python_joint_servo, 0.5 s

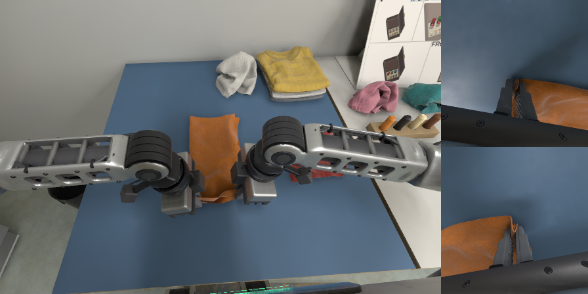R joints 44 39 -75 123 53 -81 -12, 309 -69 76, 4 24 -97, -100 1 -4, 7. L joints 57 33 -91 121 55 -75 -2, 299 32 75, 3 -24 -97, 100 -2 4, 8. Torso joints 442. Base. Head -5 55. Camera 111 -6 545, 57 -5 -82, -9 -100 0
right.servo_j([0.773, 0.689, -1.312, 2.150, 0.930, -1.407, -0.216])
right.gripper.move(0.007)
left.servo_j([1.003, 0.580, -1.582, 2.118, 0.968, -1.306, -0.040])
left.gripper.move(0.008)
torso.move(0.442)
base.move(0.000, 0.000, 0.000)
head.move(-0.088, 0.959)

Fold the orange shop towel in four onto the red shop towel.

right.servo_j([0.784, 0.688, -1.303, 2.154, 0.947, -1.419, -0.216])
right.gripper.move(0.002)
left.servo_j([1.015, 0.577, -1.576, 2.114, 0.983, -1.319, -0.044])
left.gripper.move(0.003)
